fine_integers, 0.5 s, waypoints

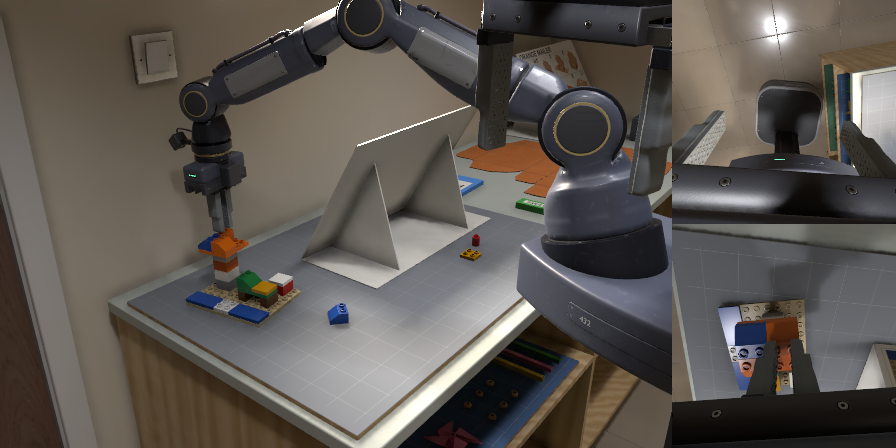R 408 -669 134, -2 4 -100, -90 -43 0, 12. L 468 73 453, 0 0 -100, 0 -100 0, 110. Base. Camera 812 327 577, -50 -77 -39, -83 56 -3
40781,-66852,13380,-26397,16595,520,1213,46840,7272,45332,31410,21,-6,11000,0,0,0

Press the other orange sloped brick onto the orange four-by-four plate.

40716,-66650,15375,-26581,16713,-28,1209,46891,7124,45365,31409,19,10,11000,-29,-12,1
